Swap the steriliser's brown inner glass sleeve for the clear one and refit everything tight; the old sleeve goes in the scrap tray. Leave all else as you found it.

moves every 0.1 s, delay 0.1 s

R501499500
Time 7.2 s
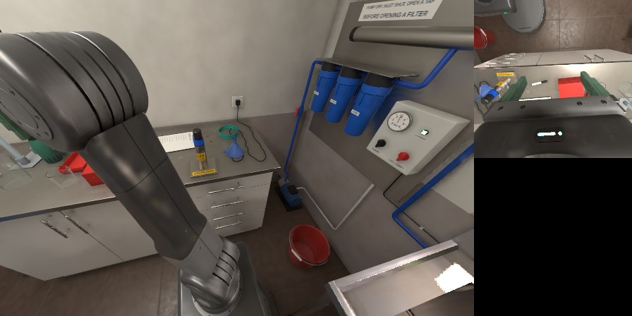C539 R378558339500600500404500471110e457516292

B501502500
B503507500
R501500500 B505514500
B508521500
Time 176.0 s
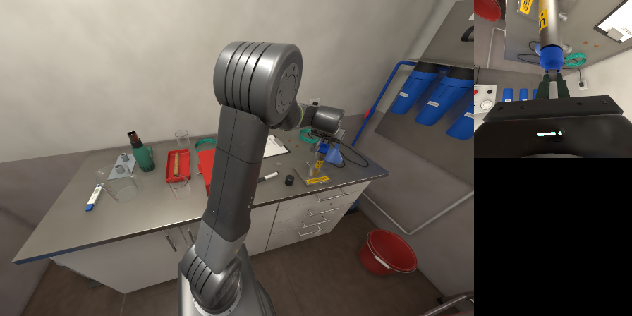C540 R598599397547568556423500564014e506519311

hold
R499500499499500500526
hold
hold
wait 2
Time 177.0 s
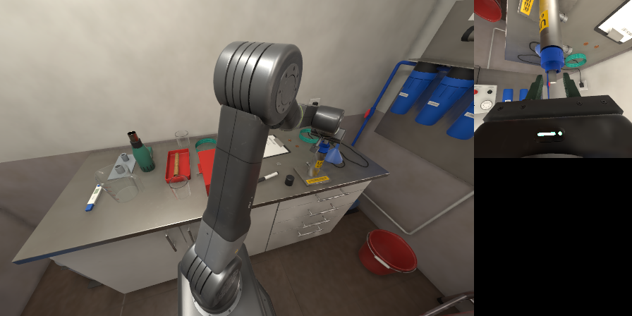C540 R598599397547568556423500564040e506519311

R491479491
R488476488
R487482487
R480497484500499500500
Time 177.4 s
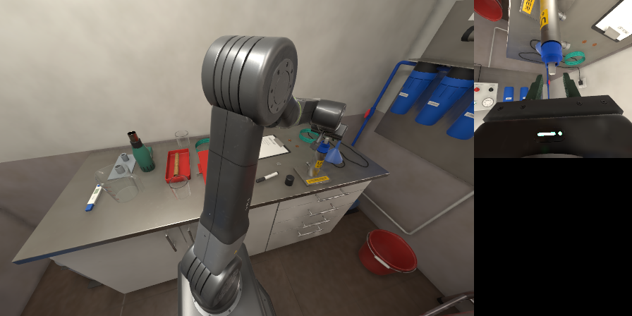C540 R595593394547568556423501564040e502517307

R472512480500498500524
R468524479500498500500
R467532479500497500500
R467537481500497500500
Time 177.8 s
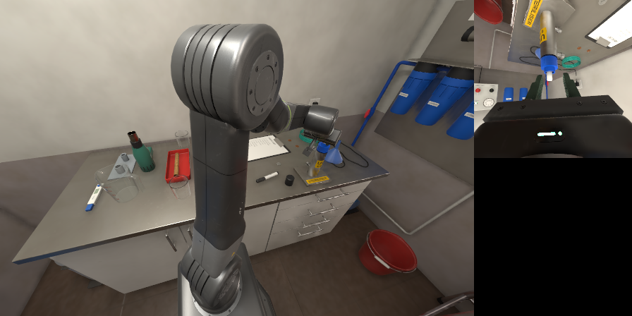C539 R585596386546568557422501562040e496514299

R468539482500497500500
R469541484500497500500
R471542485500496500500
R471543487500495500500
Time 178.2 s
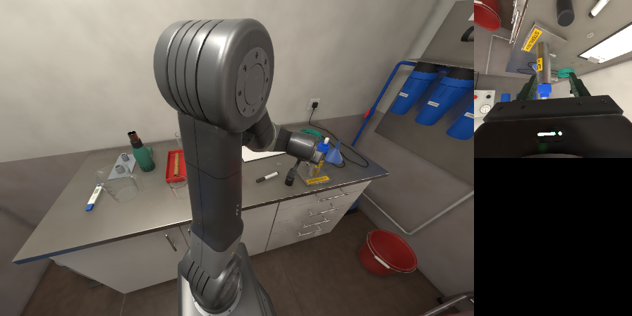C539 R572613379543568559419501559064e493514298

R473544489500496500500
R478542493500496500500
R483538497500497500500
R491529502
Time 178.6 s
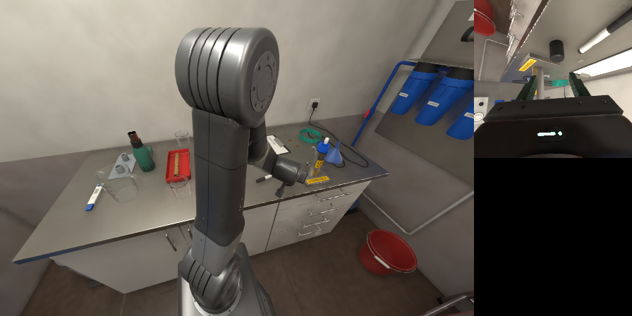C539 R561632374540568562416501554064e497515305

R497519505500499500500
R500509504
hold
hold
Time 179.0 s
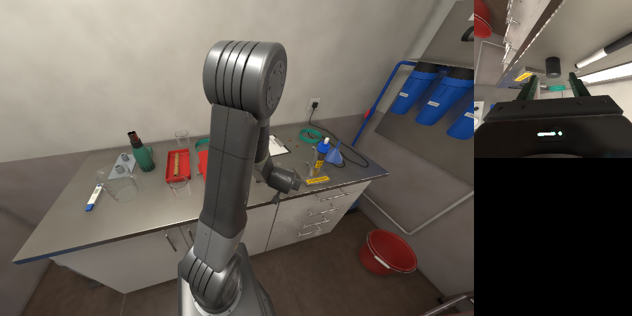C540 R559641375539568562415501552064e502519314

hold
R499499500
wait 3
R504507507
R509516515
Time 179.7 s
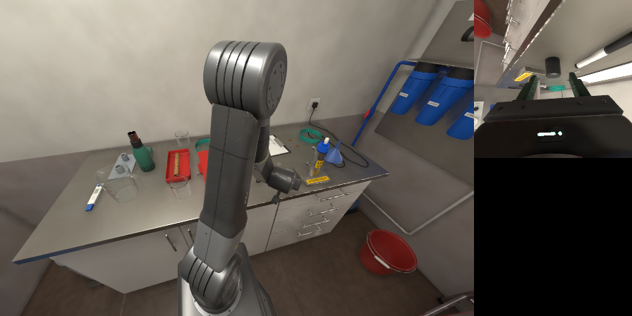C540 R559641375539568562415501552064e502519314

R512522520500500501500
R512521520
R509517516
R506512512
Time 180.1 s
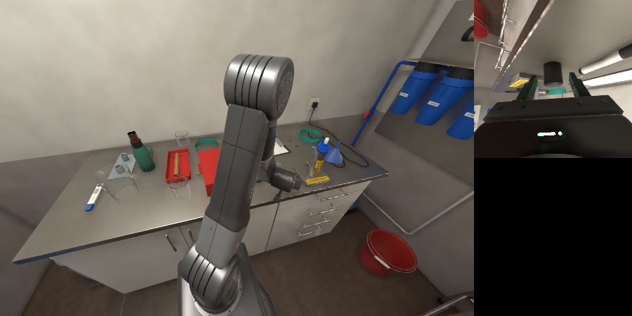C540 R564649383538568562415500552064e509525325

R503506506
hold
hold
R499499499500500500460
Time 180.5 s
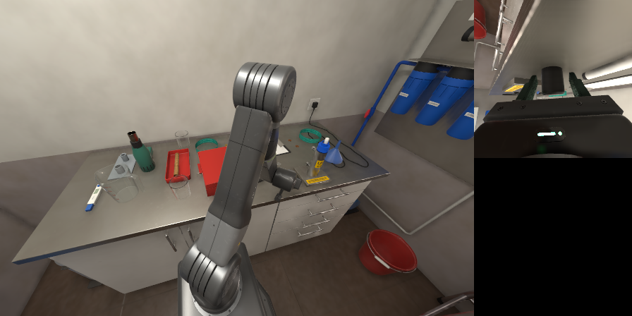C540 R566652386538568563415500552064e512528330

R499499500500500500460
R499499500500500500460
hold
R499499499500500500460
R499499499500500500490
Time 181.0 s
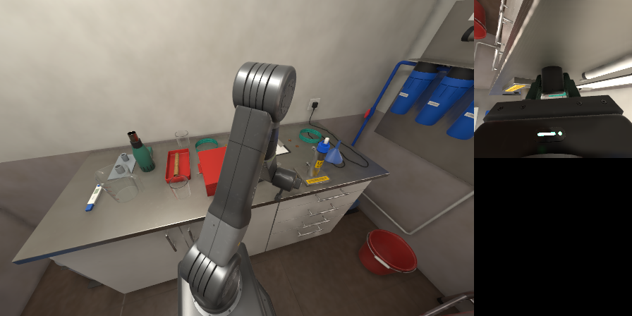C540 R566652386538568562415500552039e512528330

R499499499500500500490
R499499499500500500490
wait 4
R500486500
R500471500
R500457499
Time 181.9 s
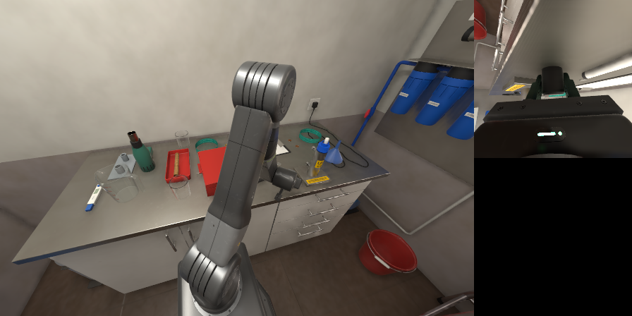C540 R566650386538568562415500552039e511526328

R502449500
R505444501500501499500
R507444502500502499500
R509444503500502500500
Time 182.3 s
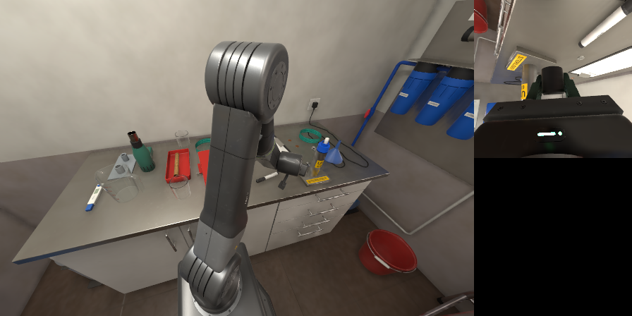C540 R567630387538568562415500553039e501518312

R512445505500502500500
R516446507500502500500
R521449507500503500500
R527451509500503500500
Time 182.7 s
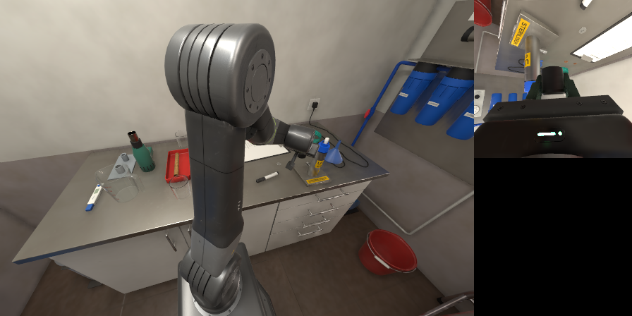C539 R573607389541568561417500555039e494514300

R531456512500504500500
R538465514500505500500
R542474516500505500500
R539491515500504500500
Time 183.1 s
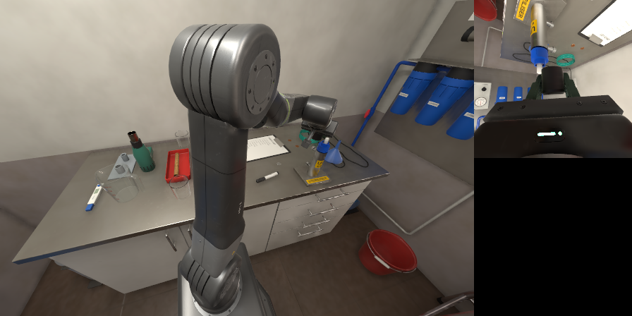C539 R586588394544569558420500560039e497515302

R530507511500503500500
R517518506501502499500
R505522502
R499522499
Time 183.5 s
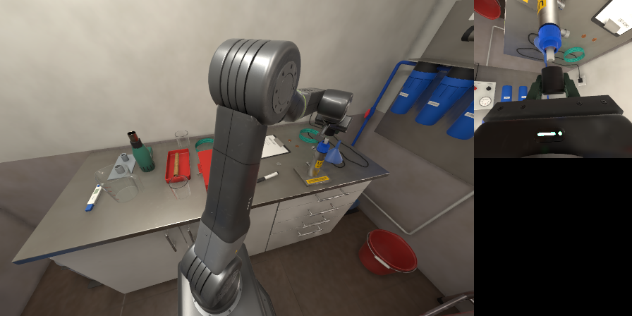C540 R599589399546569556423500564039e505518310

R499518499
R499510499
hold
hold
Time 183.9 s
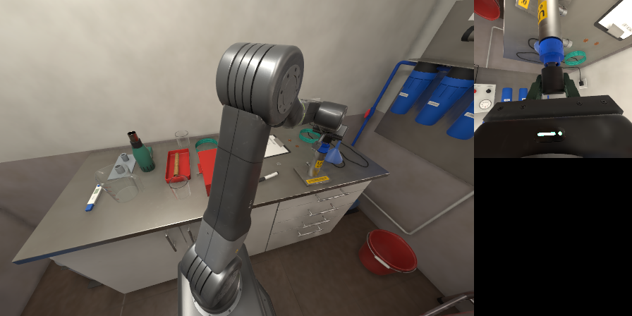C540 R600597399546568556423500564039e507519312

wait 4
R499500500
R499502500
R499503500
R499503500
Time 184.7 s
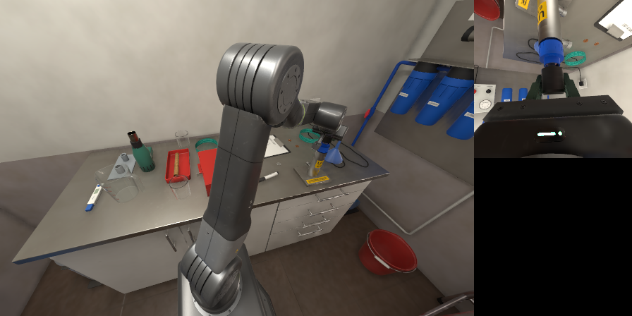C540 R600597399546568556423500564039e507519312

R499503500
R499504500
R499505500
R499505499
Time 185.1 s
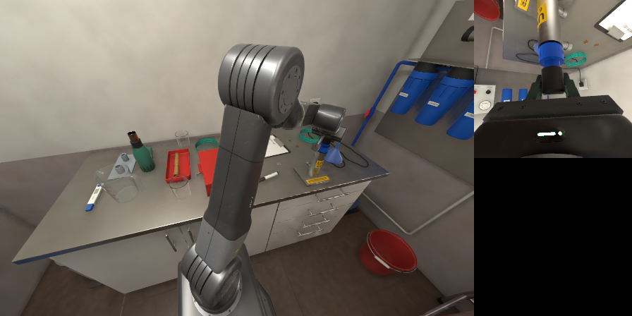C540 R600599399546568556423500564039e508520313

R499505499
R499504499
R499504500
R499504499
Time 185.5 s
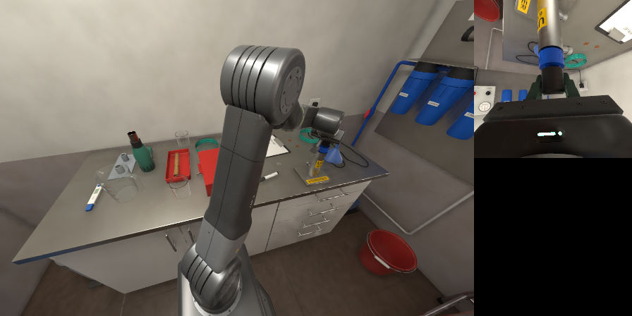C540 R600602399546568556423500564039e508520314

R499505499
R499506499
R499508499
R499511499
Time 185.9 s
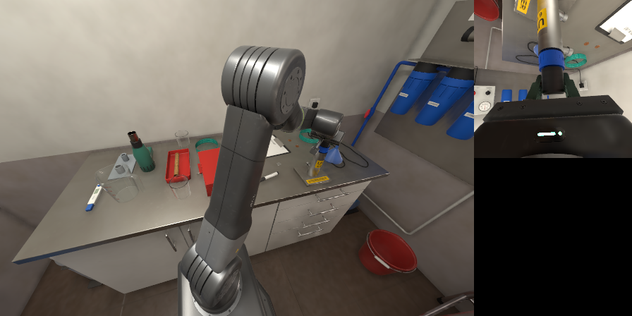C539 R600603400547568557423500564039e509520314

R499511499
R499500500500500500500
R499500499499500500500
hold
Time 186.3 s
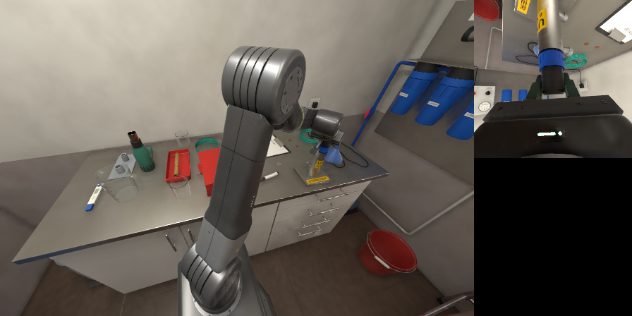C540 R600603400547568557423500564039e509520314

R499500499500500500500
hold
hold
R499499499499500501500
R498498499
hold
hold
R499498499500500500531
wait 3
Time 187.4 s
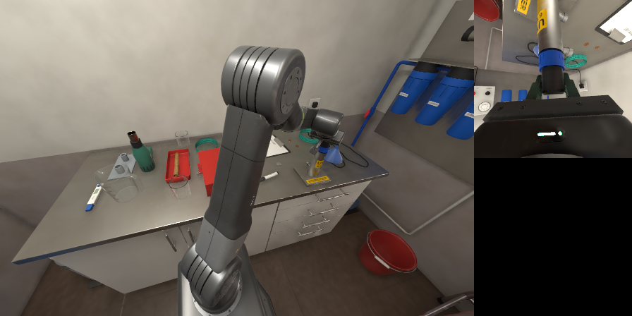C540 R600603399546568556423500564039e508520314

hold
hold
hold
hold
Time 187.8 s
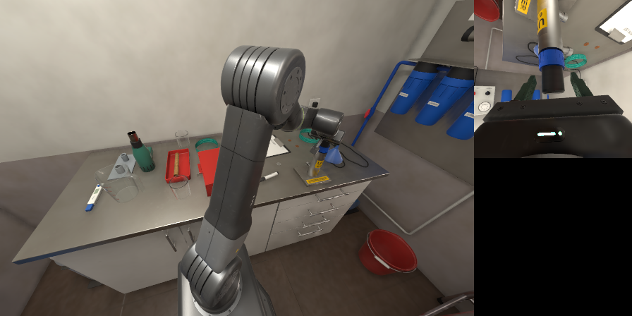C540 R600602399546568556423500564070e508520314

R496492496
R492478491
R488464486
R486455484
R487456486
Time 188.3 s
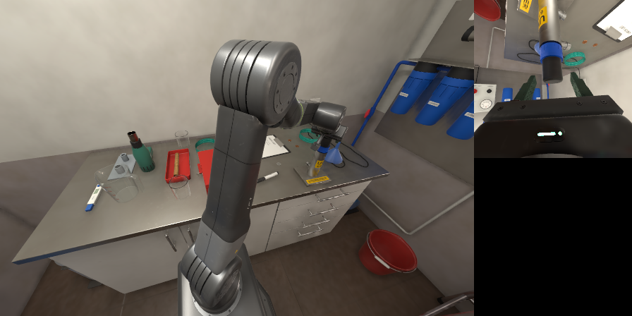C540 R597594396546568556423500564070e504518309

R491466490
R495480494
R498491497
hold
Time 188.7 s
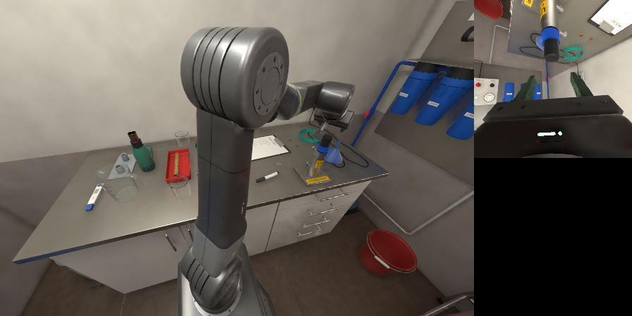C539 R594580392546568556423500564070e498515301

hold
hold
hold
hold
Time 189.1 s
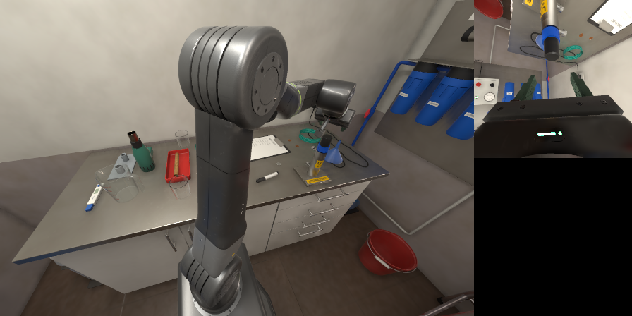C540 R594579392546568556423500564070e498515301

hold
hold
hold
hold
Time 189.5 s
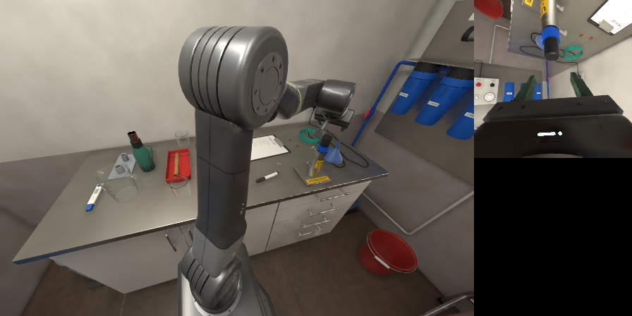C540 R594579392546568556423500564070e498515301

done
